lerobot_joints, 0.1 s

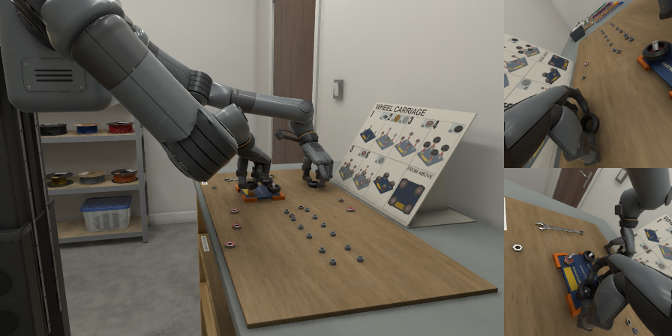R joints 40 18 -77 100 13 -64 54, 438 156 946, 0 0 -100, 77 64 0, 20, tips 17 22 107, 26 70 109, 6 45 63, -13 42 57. L joints 46 37 -38 52 91 -63 -68, 658 245 913, 0 -1 -100, -35 94 -1, 24, tips 17 -18 107, 26 -74 109, 6 -44 75, -13 -41 66. Torso joints 809. Base. Camera 243 -835 1243, 19 95 -23, 98 -19 0
{"right_j1.pos": 40.4, "right_j2.pos": 17.6, "right_j3.pos": -77.4, "right_j4.pos": 99.9, "right_j5.pos": 12.9, "right_j6.pos": -64.3, "right_j7.pos": 54.4, "right_grip.pos": 20, "right_thumb_x.pos": 16.6, "right_thumb_y.pos": 21.6, "right_thumb_z.pos": 107.4, "right_index_x.pos": 26.1, "right_index_y.pos": 70.5, "right_index_z.pos": 108.9, "right_middle_x.pos": 5.6, "right_middle_y.pos": 44.8, "right_middle_z.pos": 63.0, "right_ring_x.pos": -13.5, "right_ring_y.pos": 42.0, "right_ring_z.pos": 56.6, "left_j1.pos": 45.5, "left_j2.pos": 36.6, "left_j3.pos": -38.4, "left_j4.pos": 51.7, "left_j5.pos": 90.5, "left_j6.pos": -63.1, "left_j7.pos": -67.7, "left_grip.pos": 25, "left_thumb_x.pos": 17.3, "left_thumb_y.pos": -18.5, "left_thumb_z.pos": 107.3, "left_index_x.pos": 26.4, "left_index_y.pos": -73.7, "left_index_z.pos": 108.8, "left_middle_x.pos": 5.6, "left_middle_y.pos": -43.6, "left_middle_z.pos": 74.8, "left_ring_x.pos": -13.1, "left_ring_y.pos": -40.7, "left_ring_z.pos": 66.3, "t1.pos": 809.3, "forward.pos": 0.0, "left.pos": 0.0, "turn_left.pos": 0.0}

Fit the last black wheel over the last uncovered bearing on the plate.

{"right_j1.pos": 40.0, "right_j2.pos": 17.3, "right_j3.pos": -77.8, "right_j4.pos": 98.8, "right_j5.pos": 12.3, "right_j6.pos": -63.3, "right_j7.pos": 54.5, "right_grip.pos": 4, "right_thumb_x.pos": 17.7, "right_thumb_y.pos": 29.7, "right_thumb_z.pos": 105.9, "right_index_x.pos": 25.2, "right_index_y.pos": 62.6, "right_index_z.pos": 105.8, "right_middle_x.pos": 5.6, "right_middle_y.pos": 44.3, "right_middle_z.pos": 63.7, "right_ring_x.pos": -13.3, "right_ring_y.pos": 41.7, "right_ring_z.pos": 56.9, "left_j1.pos": 45.5, "left_j2.pos": 36.4, "left_j3.pos": -38.5, "left_j4.pos": 51.3, "left_j5.pos": 90.4, "left_j6.pos": -62.9, "left_j7.pos": -67.9, "left_grip.pos": 19, "left_thumb_x.pos": 17.3, "left_thumb_y.pos": -22.5, "left_thumb_z.pos": 107.3, "left_index_x.pos": 26.4, "left_index_y.pos": -68.7, "left_index_z.pos": 108.8, "left_middle_x.pos": 5.6, "left_middle_y.pos": -43.6, "left_middle_z.pos": 74.9, "left_ring_x.pos": -13.3, "left_ring_y.pos": -40.6, "left_ring_z.pos": 66.4, "t1.pos": 809.3, "forward.pos": 0.0, "left.pos": 0.0, "turn_left.pos": 0.0}
